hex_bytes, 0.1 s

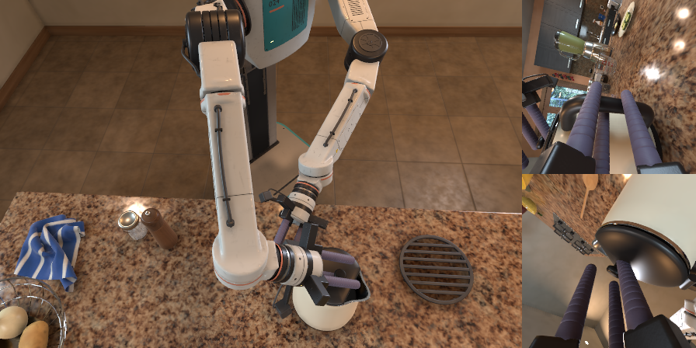R 136 668 192, 80 60 5, -60 80 -4, 38. L 3 768 263, -42 16 -89, -42 84 35, 36. Camera 896, -4 84 54, 100 5 0

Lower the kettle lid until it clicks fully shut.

800800801800800800AAF7FF800800800800800DE4
